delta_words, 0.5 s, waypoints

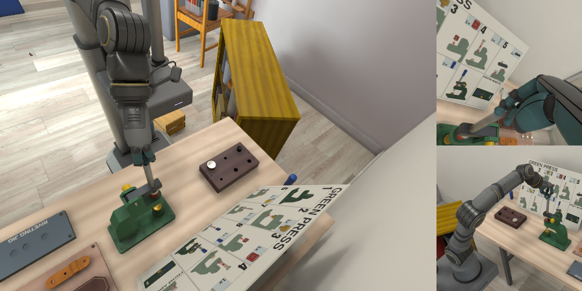R -95 377 240, 0 100 -1, 15 -1 -99, 0, tips 13 52 93, 22 40 105, 3 38 102. Base. Camera 672, 10 80 60, 99 -12 0

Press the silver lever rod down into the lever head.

R left 1 up 22 near 1 tipaway 1t502515493i493483491m500490493 B500500500
